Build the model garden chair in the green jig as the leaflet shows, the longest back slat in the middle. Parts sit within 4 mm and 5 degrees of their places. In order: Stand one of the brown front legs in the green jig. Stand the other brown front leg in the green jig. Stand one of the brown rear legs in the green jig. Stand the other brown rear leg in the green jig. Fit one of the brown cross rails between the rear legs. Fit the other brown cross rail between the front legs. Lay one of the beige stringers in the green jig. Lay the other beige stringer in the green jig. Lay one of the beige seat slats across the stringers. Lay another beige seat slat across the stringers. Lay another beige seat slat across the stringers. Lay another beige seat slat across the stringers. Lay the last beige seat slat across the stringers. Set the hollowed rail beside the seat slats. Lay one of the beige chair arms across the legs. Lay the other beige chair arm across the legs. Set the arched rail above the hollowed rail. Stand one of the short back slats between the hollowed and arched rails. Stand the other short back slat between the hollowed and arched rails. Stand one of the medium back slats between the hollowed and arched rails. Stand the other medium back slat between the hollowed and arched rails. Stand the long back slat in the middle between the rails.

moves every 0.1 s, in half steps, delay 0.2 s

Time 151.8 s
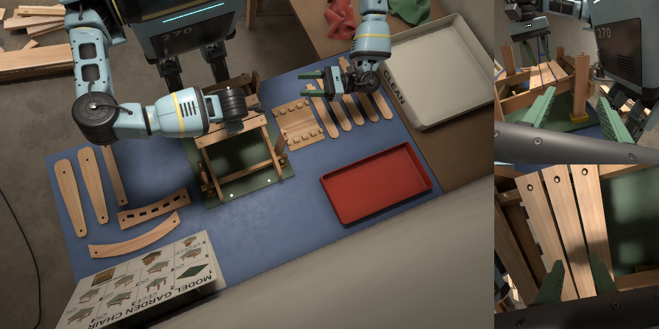C574 R494738353490596525534527410037e425674325 L555736385400501497497519598060e605700455

R397508460486554507500e390480498
R396516459486560507500e387488506
R396522459486560507500
R397528460486560507500
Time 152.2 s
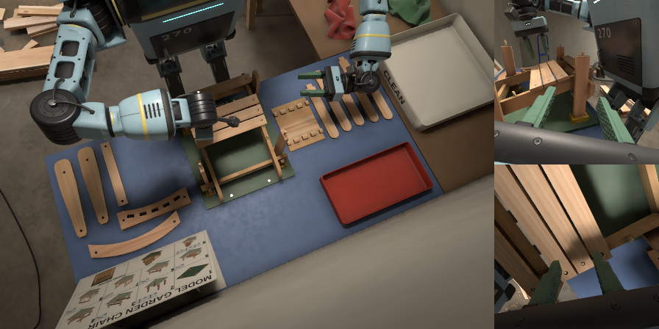C574 R475736345493598520504520402046e404669324 L554736385400501497497519598060e605700455

R401536462487560505500
R402542460487562505500
R404546460488562504500e409518536
R407550464488560502500
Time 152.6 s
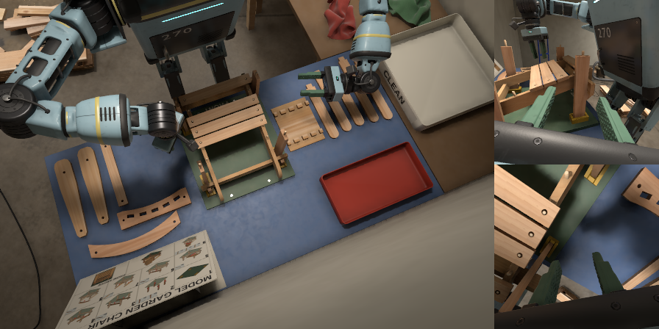C574 R452742336496599512458509410046e380670328 L554736385400501497497519598060e605700455

R406550466487560499500
R403548469489558500500
R399544472491548501500
R398540473494536500500
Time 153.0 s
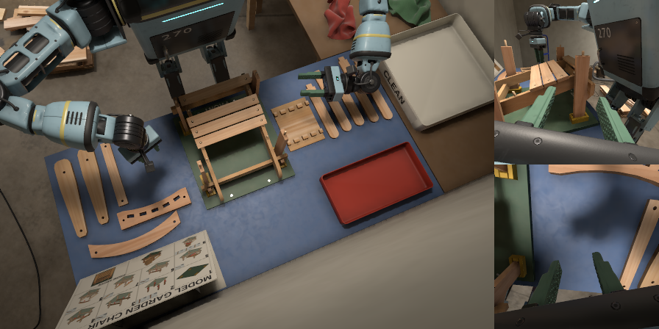C574 R431753328499600504421502439046e359676338 L555736385400501497497519598060e605700455

R399540478496520500500
R406538481
R428536486
R454532492
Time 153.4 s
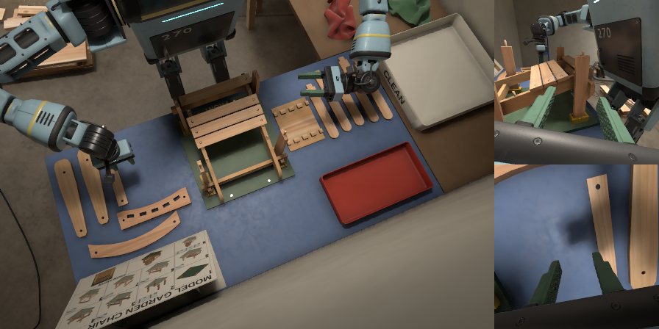C574 R408763323500600500407500463046e342682353 L554736385400501497497519598060e605700455

R478518495
hold
R500500500
hold
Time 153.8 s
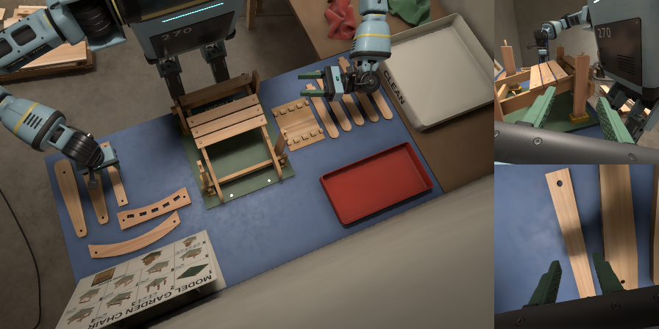C574 R397769321499600500407499463046e338685359 L554736385400501497497519598060e605700455

R500502500
R501514498
R501526498
R500530500501500498500
R500528500
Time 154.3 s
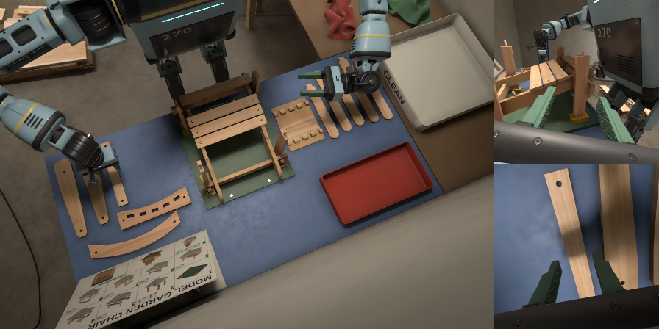C574 R397770321499600500407499463046e338685359 L554736385400501497497519598060e605700455

R499526502
R502522501
R500514500
R500504500498500499460
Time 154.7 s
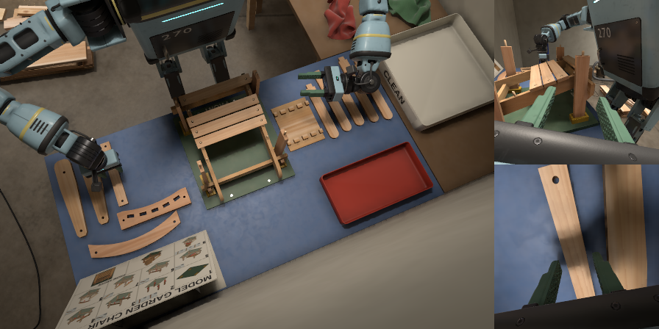C574 R397777321500600500407500463046e339686357 L554736385400501497497519598060e605700455

R500500500498500499460
R500500500500500500460
R500500500500500500469
R500496500
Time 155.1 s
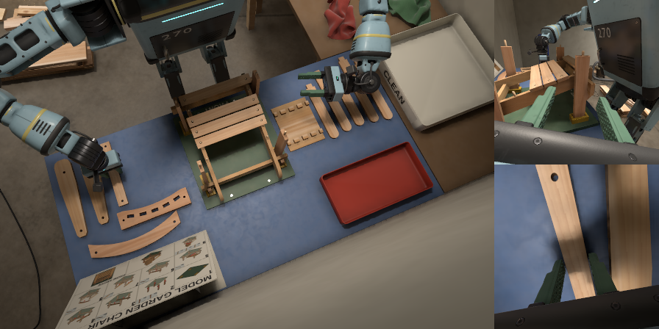C574 R397778321500600499407500462032e340686357 L554736385400501497497519598060e605700455

R502476501
R506454502502498501500
R526434506502490501500
R551424512502480501500
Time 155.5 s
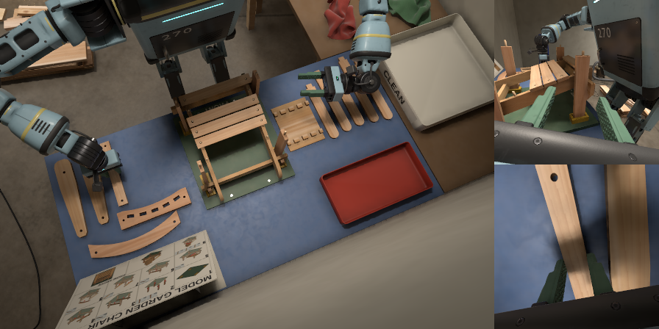C574 R397776321500600499407500462031e339686357 L554736385400501497497519598060e605700455

R572424519504466502500
R587432525508454501500e544472445
R594438530509450499500e558468437
R594440534509448499500e562468439
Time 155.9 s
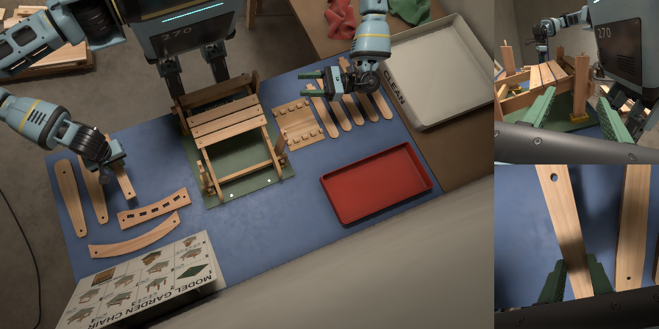C574 R407761323500600501414500449031e341683355 L554736385400501497497519598060e605700455

R591444537509448499500e572468441
R586448538509450499500e574470446
R570458529508460497500e559474462
R549472522505472498500
